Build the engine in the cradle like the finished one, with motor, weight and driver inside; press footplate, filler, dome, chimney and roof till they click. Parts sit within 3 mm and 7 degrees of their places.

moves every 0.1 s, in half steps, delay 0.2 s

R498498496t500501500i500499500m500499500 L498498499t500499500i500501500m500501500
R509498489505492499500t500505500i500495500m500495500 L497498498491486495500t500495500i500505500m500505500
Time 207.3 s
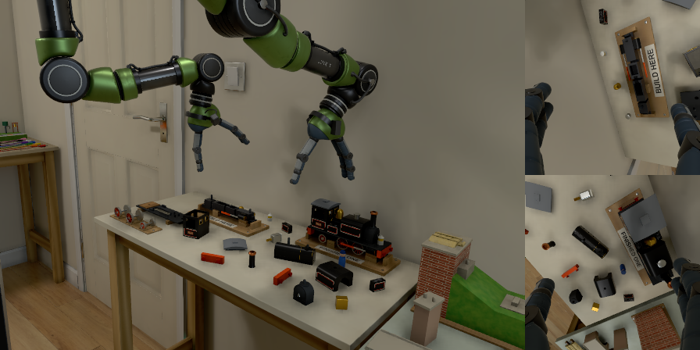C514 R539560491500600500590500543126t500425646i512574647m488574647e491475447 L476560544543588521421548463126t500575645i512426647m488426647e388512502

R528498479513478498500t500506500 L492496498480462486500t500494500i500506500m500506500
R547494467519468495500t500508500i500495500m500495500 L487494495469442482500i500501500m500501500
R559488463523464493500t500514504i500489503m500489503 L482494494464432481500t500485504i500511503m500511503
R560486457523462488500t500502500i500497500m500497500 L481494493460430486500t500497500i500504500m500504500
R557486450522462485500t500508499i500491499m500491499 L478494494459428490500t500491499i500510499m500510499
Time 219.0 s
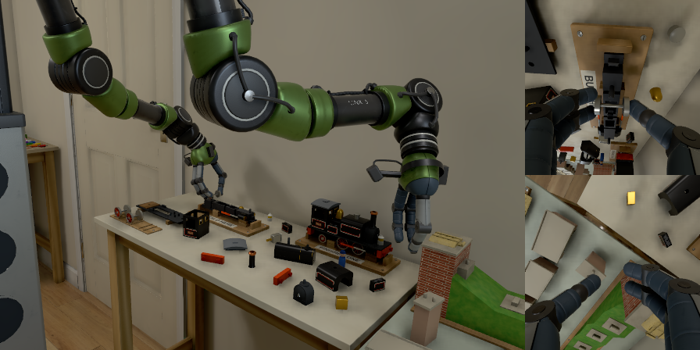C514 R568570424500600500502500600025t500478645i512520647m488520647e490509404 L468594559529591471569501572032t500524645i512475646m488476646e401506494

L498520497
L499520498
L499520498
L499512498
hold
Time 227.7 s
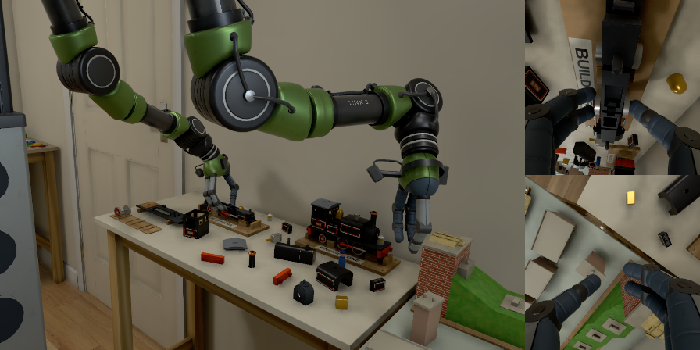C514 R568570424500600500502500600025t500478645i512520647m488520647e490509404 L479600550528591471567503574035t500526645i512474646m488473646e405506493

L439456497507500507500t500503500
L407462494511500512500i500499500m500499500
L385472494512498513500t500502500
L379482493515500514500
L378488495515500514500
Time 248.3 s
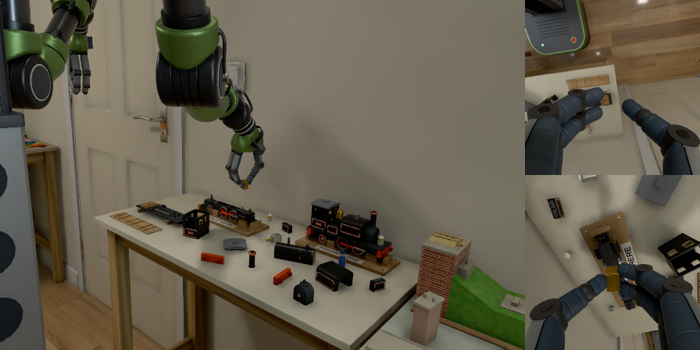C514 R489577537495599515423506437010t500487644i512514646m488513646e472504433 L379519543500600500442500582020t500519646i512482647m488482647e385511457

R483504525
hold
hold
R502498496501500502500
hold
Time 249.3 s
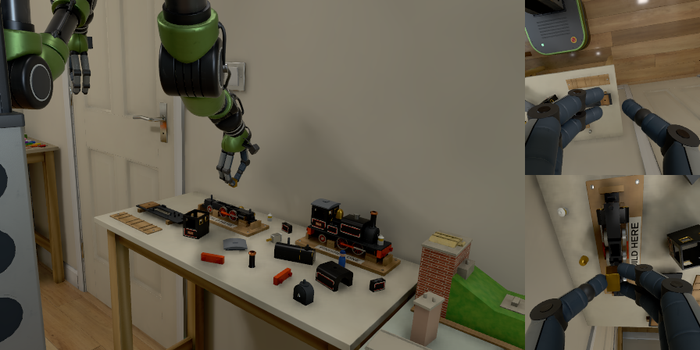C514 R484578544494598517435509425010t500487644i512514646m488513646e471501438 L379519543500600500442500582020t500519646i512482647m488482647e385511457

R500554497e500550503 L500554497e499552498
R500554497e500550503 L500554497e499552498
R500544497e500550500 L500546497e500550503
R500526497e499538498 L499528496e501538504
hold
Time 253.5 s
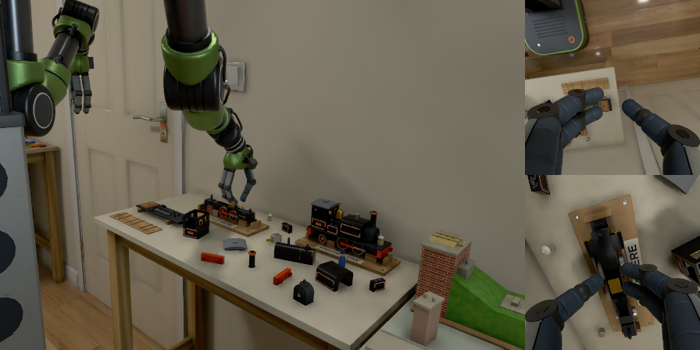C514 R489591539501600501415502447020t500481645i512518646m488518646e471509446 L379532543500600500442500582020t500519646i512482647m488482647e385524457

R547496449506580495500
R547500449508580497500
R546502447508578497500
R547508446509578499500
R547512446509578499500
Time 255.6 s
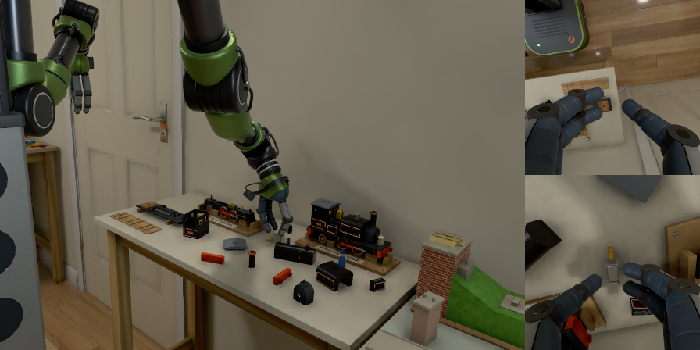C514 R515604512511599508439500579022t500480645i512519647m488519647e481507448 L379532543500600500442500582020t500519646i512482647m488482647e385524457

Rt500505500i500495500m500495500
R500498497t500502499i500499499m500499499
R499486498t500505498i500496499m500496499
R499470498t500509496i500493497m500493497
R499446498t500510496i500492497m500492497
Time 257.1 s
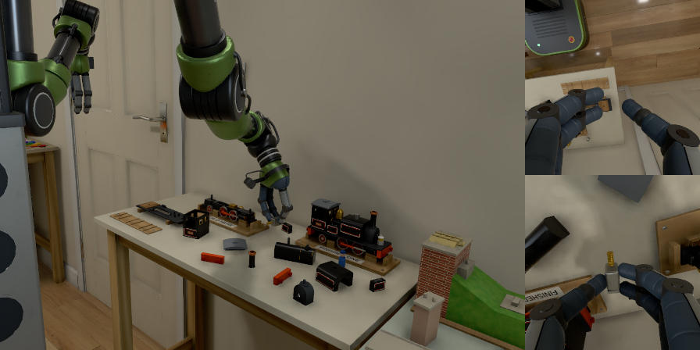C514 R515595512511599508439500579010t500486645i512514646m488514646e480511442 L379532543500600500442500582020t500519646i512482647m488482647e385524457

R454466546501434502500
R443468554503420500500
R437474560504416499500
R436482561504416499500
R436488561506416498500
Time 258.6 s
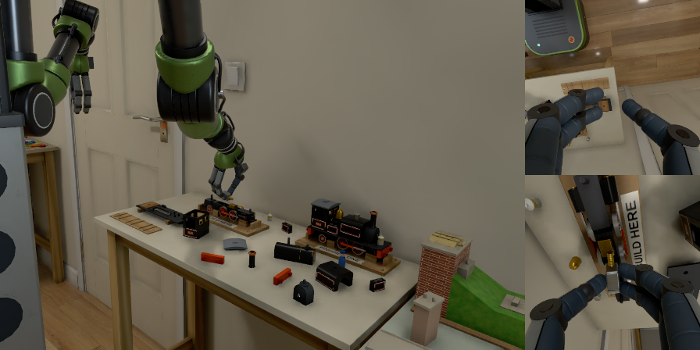C514 R477591550491597524430511429010t500486645i512514646m488514646e469512442 L379532543500600500442500582020t500519646i512482647m488482647e385524457

hold
hold
hold
hold
R502506499
R502512499
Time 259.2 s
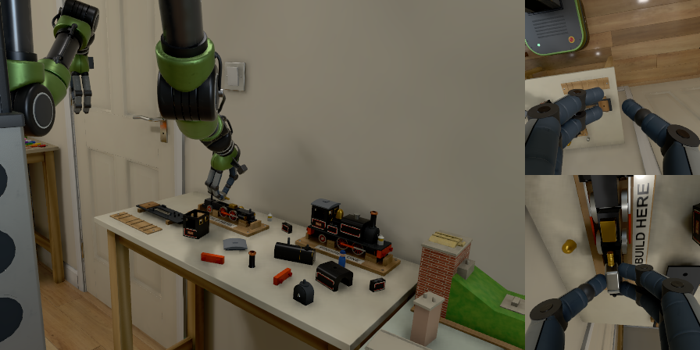C514 R475591552490596526435513425010t500486645i512514646m488514646e469512442 L379532543500600500442500582020t500519646i512482647m488482647e385524457

R503516498
R502514496
R501506492
R500502490497500500500
R501500494488500501500
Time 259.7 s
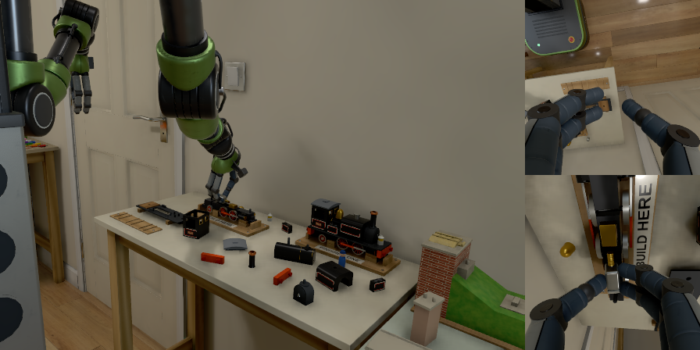C514 R476594552490596526435513425010t500486645i512514646m488514646e469511443 L379532543500600500442500582020t500519646i512482647m488482647e385524457

R501502502477500502500
R502502506468500503500
R503502508466500505500
R502504503475500503500
R503506500
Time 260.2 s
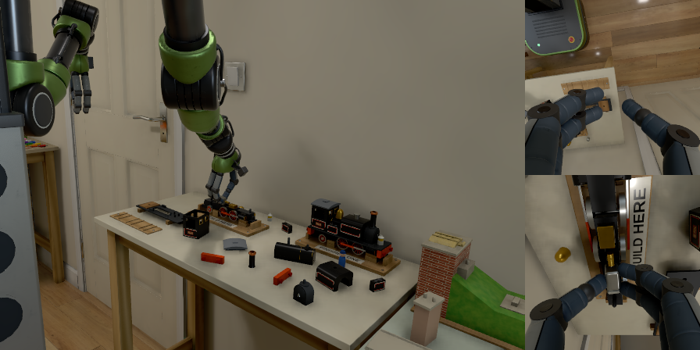C514 R475595552488599512435502424010t500487644i512514646m488514646e470503455 L379532543500600500442500582020t500519646i512482647m488482647e385524457

hold
hold
hold
hold
hold
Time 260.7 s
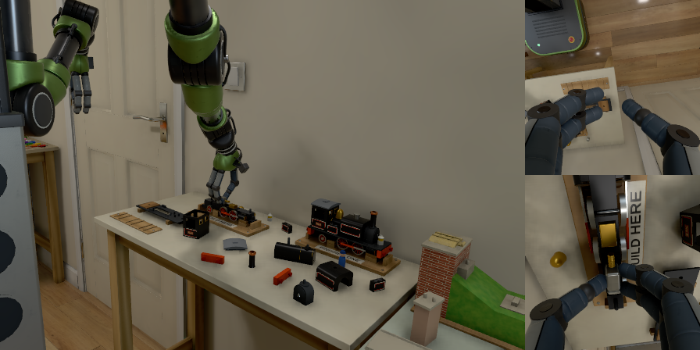C514 R476595553487599504435495425010t500487644i512514646m488514646e470497461 L379532543500600500442500582020t500519646i512482647m488482647e385524457

Rt500504499i500496499m500495499
R501502494t500499500i500499500m500499500
Rt500498500i500501500m500501500
R502498496t500497500i500503500m500503500
R500484497t500497500i500504500m500504500
R499468498500500497500t500498500
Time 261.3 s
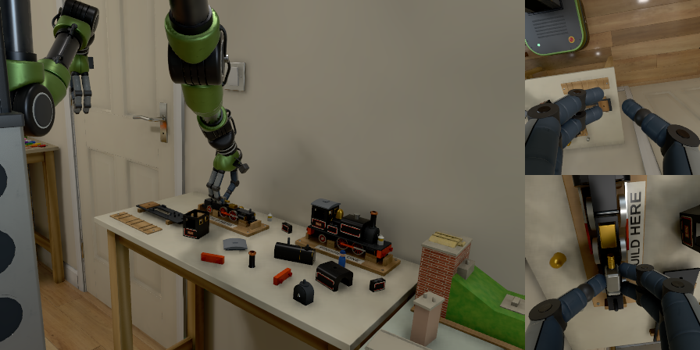C514 R476596552487599504435495425013t500485645i512515646m488515647e470497461 L379532543500600500442500582020t500519646i512482647m488482647e385524457

R499450498498500494500t500498500
R496440498497500490500t500502501i500496500m500497500
R496432498495500486500t500501500i500498499m500497499
R496432498494500485500t500501501i500497500m500497500
R497436500495500486500t500504500i500496500m500495500
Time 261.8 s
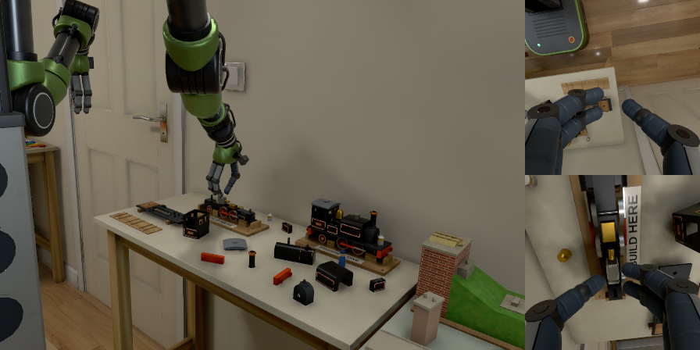C514 R476589553490599503434496425019t500482645i512518646m488518647e469502456 L379532543500600500442500582020t500519646i512482647m488482647e385524457

R499448498497500490500
R499466498498500494500t500505500i500496500m500495500
Rt500504500i500495500m500495500
Rt500504500m500495500
Rt500505500i500495500m500495500
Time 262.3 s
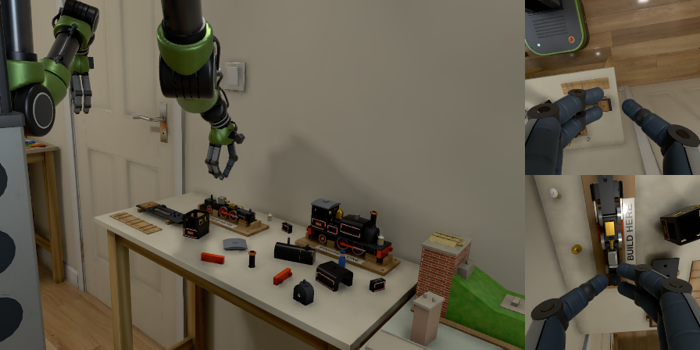C514 R475576553499600500434500425008t500487645i512513646m488512647e467503454 L379532543500600500442500582020t500519646i512482647m488482647e385524457

Rt500505500i500495500m500495500
Rt500504500i500495500 L500500497
R500508497t500502499i500499499m500498499e501508502 L500510497e500510500
R500526497t500505498i500496498m500495498e501526502 L500526497e500528500
R500544497t500509496i500493497m500492497e501542502 L499544496e500544500
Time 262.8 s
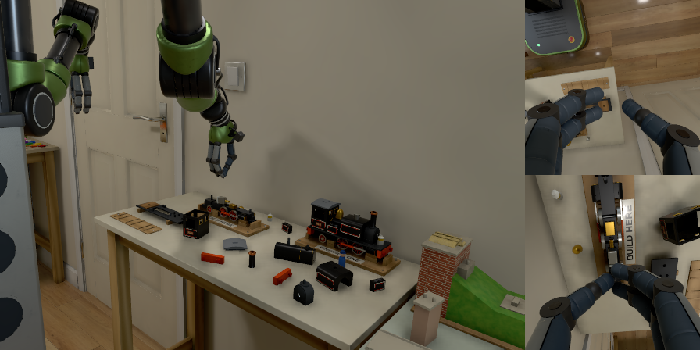C514 R475576553500600500434500425000t500494645i512506647m488505647e467503455 L379532543500600500442500582020t500519646i512482647m488482647e385525457

R500554497t500510495i500492497m500491496e500550503 L500554497e499552498
R500554497t500503499i500498500m500497499e500550503 L500554497e499552498
R500544497t500501500i500500501m500499500e500550500 L500544497e501550504
R500528497i500499500e500536500 L499528496e499538506
Rm500498499
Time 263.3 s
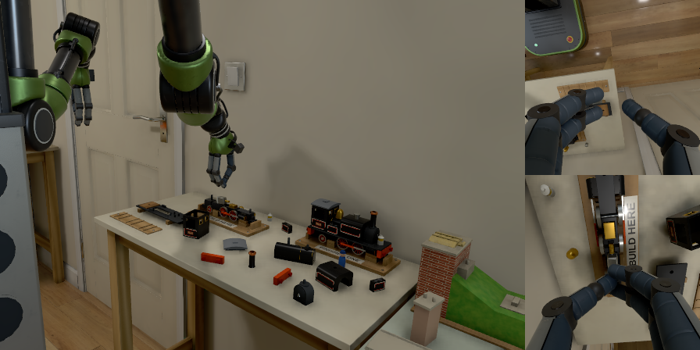C514 R475585553500600500434500425000t500496644i512504646m488503646e467511455 L379541543500600500442500582020t500519646i512482647m488482647e385533457

Ri500499499m500498499
L500498497
hold
R500498497m500498499
hold
Ri500498500
R500502497
R500512497
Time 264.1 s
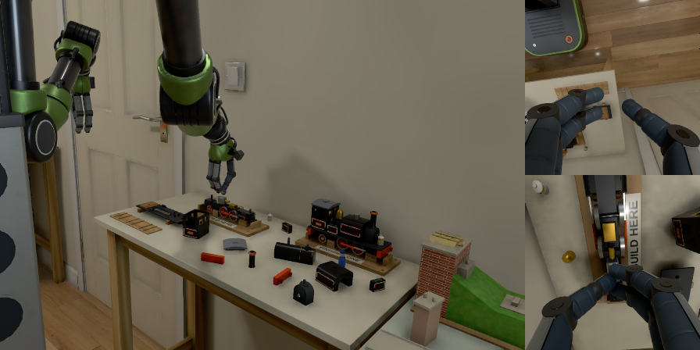C514 R475589553500600500434500425000t500495645i512505646m488504646e467516454 L379545543500600500442500582020t500519646i512482647m488482647e385537457

R500520497i500499499
R502524496
R501524494
R501528494t500511495i500492497m500491496
R500534493t500522486i500483492m500481490
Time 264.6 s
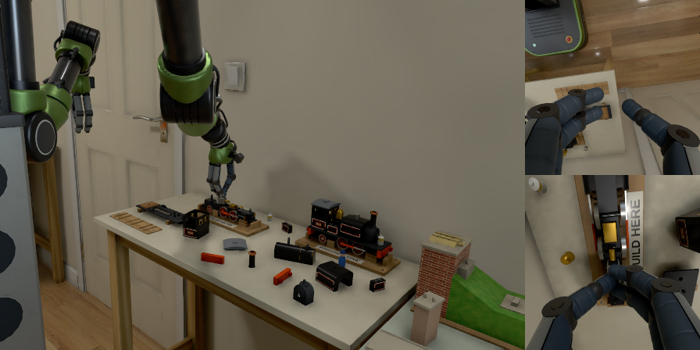C514 R476591553500600500434500425000t500496645i512504645m488504646e467515455 L379545543500600500442500582020t500519646i512482647m488482647e385537457

R503534493t500530478i500476486m500474484
R501526494
R500528490t500525482m500479487
R499524491t500519486i500484491m500484490
R497522490t500515490i500488494m500487493
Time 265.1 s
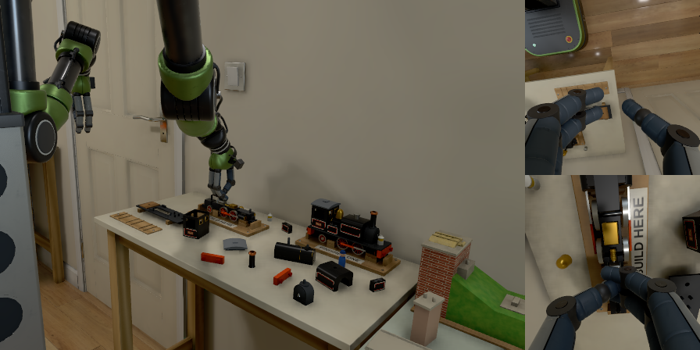C514 R476596553500600500434500425000t500509636i512493640m488492640e467514457 L379545543500600500442500582020t500519646i512482647m488482647e385537457

hold
hold
Rt500514491
Rt500512493i500491495m500490494
Rt500511493
Rt500510494i500492496m500491495
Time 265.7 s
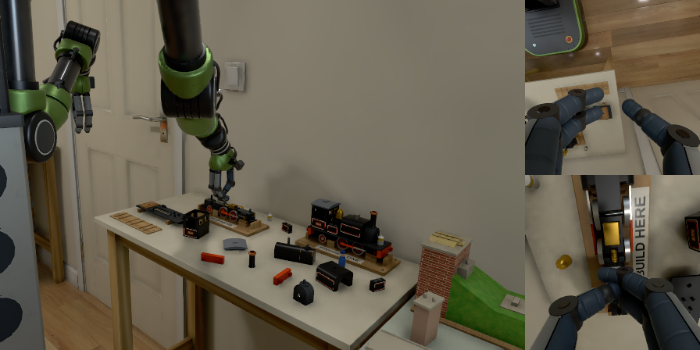C514 R476596553500600500434500425000t500509636i512493640m488492640e467513458 L379545543500600500442500582020t500519646i512482647m488482647e385537457

R497518490
R497510490t500511493i500491495m500490494
R497496490
R499478491t500510494i500492496m500491495
R500466493t500508495i500494497m500493496
R500468497t500504499i500498500m500498499
Rt500501500i500499500m500499500
Rt500500501i500500501m500501501
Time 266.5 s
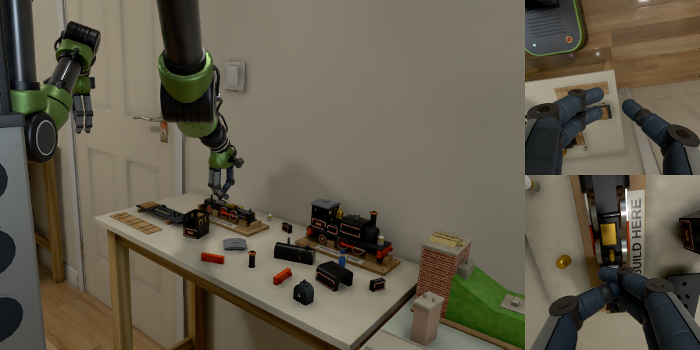C514 R476592553500600500434500425000t500508638i512494641m488493641e467516455 L379545543500600500442501582020t500519646i512482647m488482647e385538457

Rt500494503i500504502m500505502
Rt500492505i500505503m500506503
Rt500491505i500506503m500506503
Rt500494504i500504502m500504502
R499496496t500488505i500508504m500508504 L500496497
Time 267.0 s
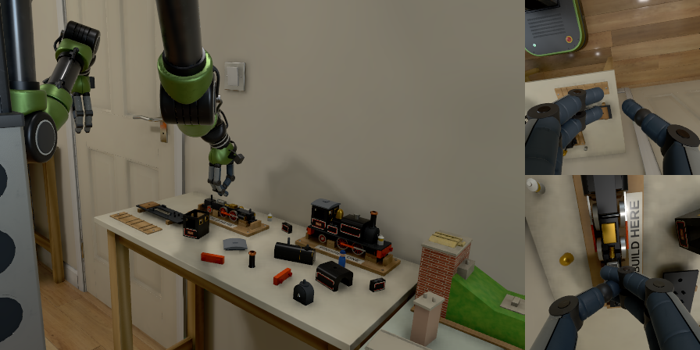C514 R476591553500600500434500425000t500506640i512496643m488496643e467516455 L379545543500600500442500582020t500519646i512482647m488482647e385537457

R499486496m500509504e500488500 L500486497e500488500
R500470497i500509504e500470500 L500470497e500470500
R500452497i500509504e501454502 L500452497e500456500
R500442497e500448500 L499444496e500450503
R500442497m500510505e500448500 L499442496e501448504
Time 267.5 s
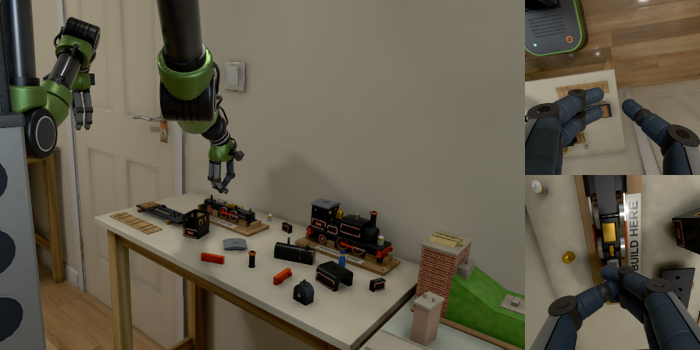C514 R476588553500600500434500425000t500506640i512496643m488496643e467514455 L379542543500600500442500582020t500519646i512482647m488482647e385536457

R500454497t500488504i500510505e500446503 L499452496e500448497
R500472497e501460504 L500470497e499464496
Rt500488504
Rt500489504
hold
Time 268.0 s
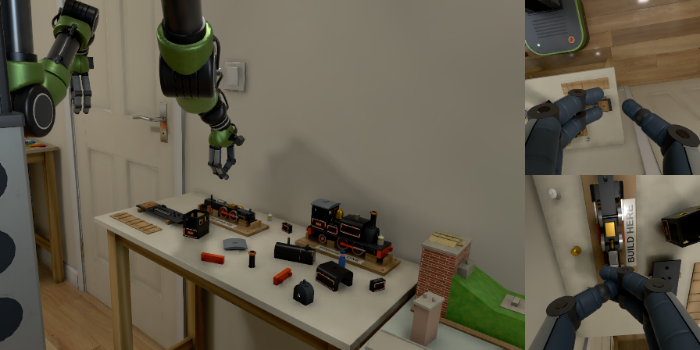C514 R476578552500600500434500425000t500504639i512495643m488494643e467502455 L379532543500600500442500582020t500519646i512482647m488482647e385524457

Rt500490504 L500498497
Rt500490503
hold
Rt500490503
R500496490500502500500t500490503i500512506
R500488466500514500500t500486504i500516507m500517507
R500482436500526500500t500484504i500518507m500519507
R500480408502538499500t500473504i500529507m500529507
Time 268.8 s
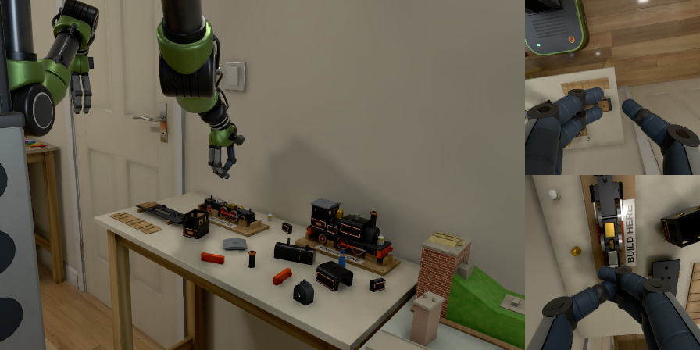C514 R476578551500600500432500426000t500502638i512493642m488492642e467504453 L379532543500600500442500582020t500519646i512482647m488482647e385524457

R500484391500542500500t500481504i500522508m500522508
R502492383500546500500t500473505i500531509m500531509
R501500378500546500500t500478506i500527510m500527510
R503508377499546498500t500470506i500535510m500534510
R501514376497546500500t500462506i500543511m500538511
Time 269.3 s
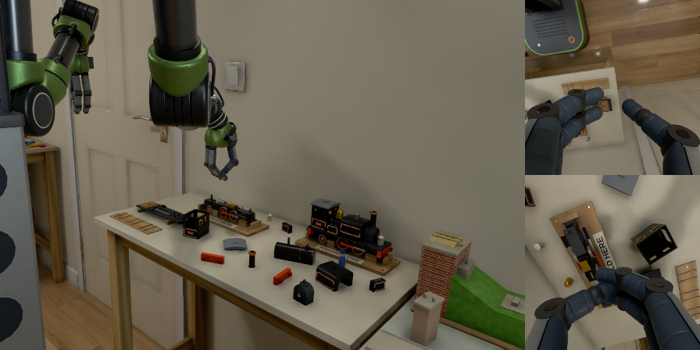C514 R476575529500600501413500451000t500499635i512491638m488491638e466516433 L379532543500600500442500582020t500519646i512482647m488482647e385524457

R501522376498546501500t500454507i500551512m500547512
R501530376498546501500t500462504i500540506m500543508
R501542376499546498500t500484501i500519500m500524501
R501552378499546498500t500496501i500507498m500511498
R502566383499544498500t500501502
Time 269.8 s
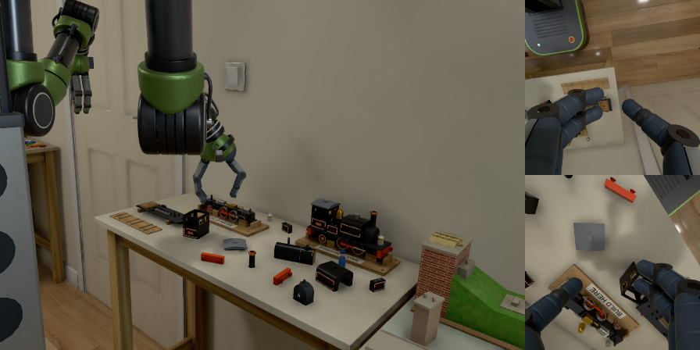C514 R476581502500600501401500484067t500455641i512540649m488538650e467523413 L379532543500600500442500582020t500519646i512482647m488482647e385524457

R503574394498540501500
R501580413498532501500i500500499m500500499
R500574436500524500500t500502501
R499550461500514500500
R499524481i500499500m500499500
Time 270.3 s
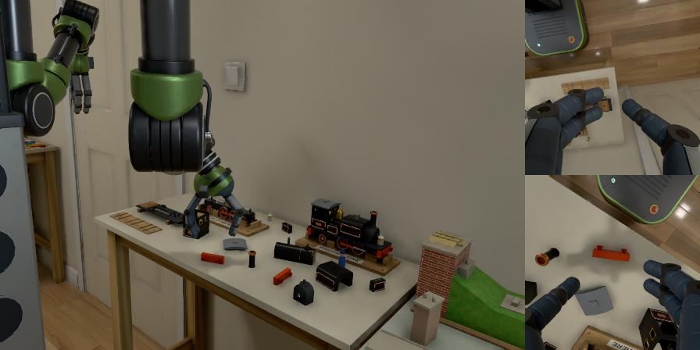C514 R476595482500600500401500510069t500456643i512542647m488542648e468525400 L379532543500600500442500582020t500519646i512482647m488482647e385524457

Rt500501501
hold
Rm500499499
R502504499t500501501i500500499
R500520500
R500536500
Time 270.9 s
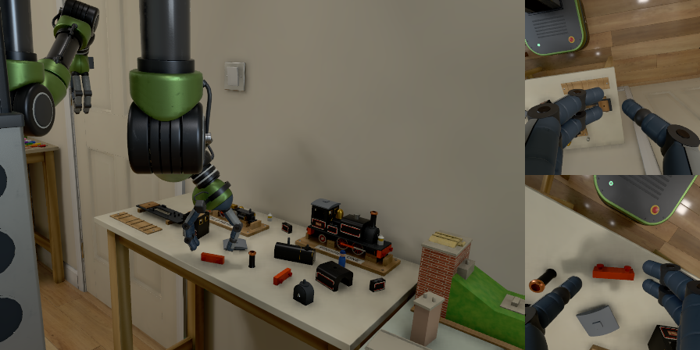C514 R476600478500600500401500515066t500457645i512541647m488541647e469525397 L379532543500600500442500582020t500519646i512482647m488482647e385524457

R500542500
R500536500t500505500i500495500m500495500
R500522500
R500512497500500500500t500505500i500495500m500495500
R500504497t500505500i500495500m500495500
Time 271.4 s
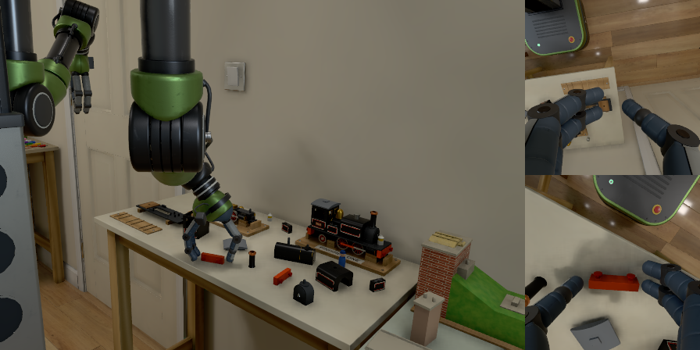C514 R476607479500600500401500515060t500461645i512538646m488538647e468525400 L379532543500600500442500582020t500519646i512482647m488482647e385524457

Rt500505500i500495500m500495500
Rt500501500i500499500m500499500
R499496498t500505499i500497499m500496499
R499486498t500510498i500493499m500492499
R499470498t500516496i500489498m500487498
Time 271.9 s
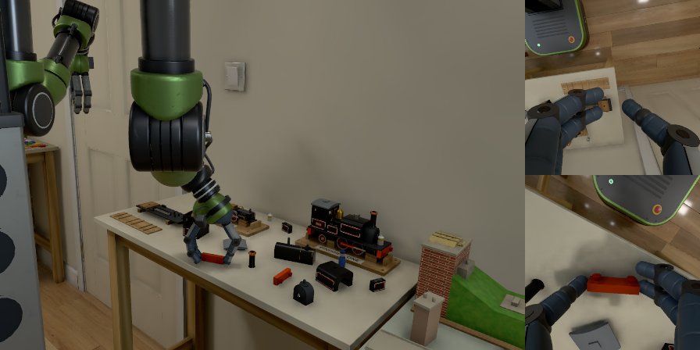C514 R476608479500600500401500515052t500465646i512534646m488535647e468525400 L379532543500600500442500582020t500519646i512482647m488482647e385524457

R500444497t500514497
R500430497t500514497i500492499m500483497
R500444497t500511498i500496500m500484497
Rt500508499i500500501m500485498
Rt500505500i500503501m500488498
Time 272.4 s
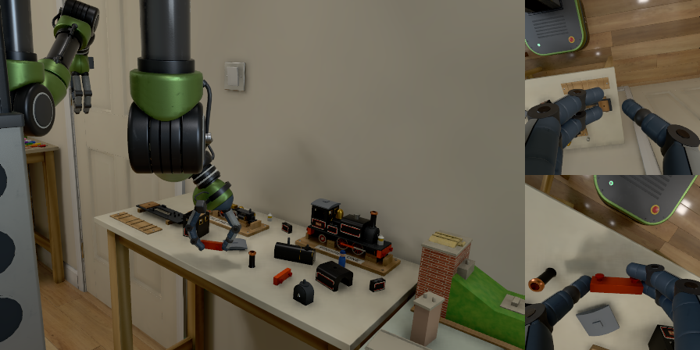C514 R476597479500600500401500515042t500470644i512522644m488537647e469525397 L379532543500600500442500582020t500519646i512482647m488482647e385524457

Rt500503500i500505501m500490499
Rt500502500i500505501m500491499
R499498498t500502500i500505501m500492499 L499496498
R499486498t500502500i500504501m500493499e500488500 L499486498e500488500
R499470498e500470500 L500470497e499470498
